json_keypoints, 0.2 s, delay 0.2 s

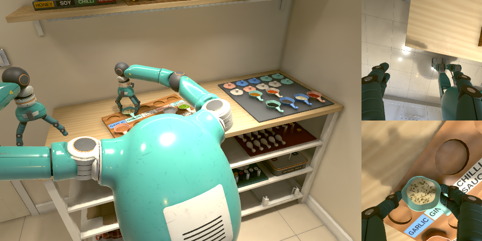R 624 -26 902, 1 1 -100, -66 -75 -2, 71, tips 0 -47 145, 12 41 147, -12 41 147. L 323 359 1056, 1 0 -100, 0 -100 0, 126, tips 0 75 145, 12 -74 147, -12 -74 147. Base. Camera -532 197 1578, 76 -35 -56, -44 -90 -4
{"right": {"points": [622.7, -27.2, 1021.9, 654.2, 8.1, 902.6, 594.4, -60.3, 901.2], "thumb": [0.0, -46.9, 145.4], "index": [11.5, 41.4, 146.8], "middle": [-11.5, 40.7, 146.8]}, "left": {"points": [322.6, 358.6, 1175.6, 323.4, 286.0, 1055.4, 323.1, 432.1, 1055.9], "thumb": [0.0, 75.1, 145.4], "index": [11.5, -74.1, 146.5], "middle": [-11.5, -74.1, 146.5]}, "base": [0.0, 0.0, 0.000]}

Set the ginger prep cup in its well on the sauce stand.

{"right": {"points": [623.0, -27.6, 1020.1, 649.7, 2.2, 900.8, 599.4, -55.3, 899.6], "thumb": [0.0, -46.9, 144.4], "index": [11.5, 40.4, 146.8], "middle": [-11.5, 39.6, 146.8]}, "left": {"points": [322.5, 358.5, 1175.6, 323.3, 285.8, 1055.4, 323.1, 431.9, 1055.9]}, "base": [-0.1, -0.2, 0.000]}
